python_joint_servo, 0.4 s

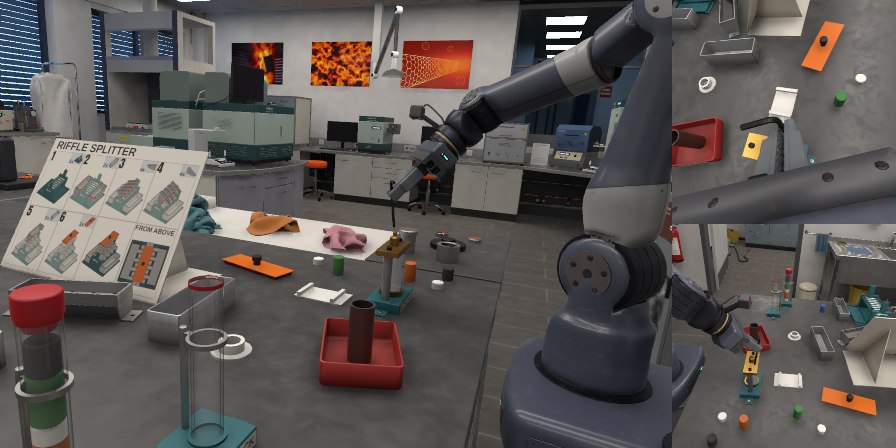R joints 31 0 109 46 57 -83, 427 -63 207, 58 35 -73, 51 -86 0, 5. Torso joints 490. Base. Camera 126 781 341, 44 -87 -22, -89 -46 5
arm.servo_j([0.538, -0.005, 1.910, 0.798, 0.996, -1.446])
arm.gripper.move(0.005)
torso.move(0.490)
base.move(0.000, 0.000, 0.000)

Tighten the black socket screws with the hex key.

arm.servo_j([0.686, -0.008, 2.019, 0.992, 1.083, -1.761])
arm.gripper.move(0.000)
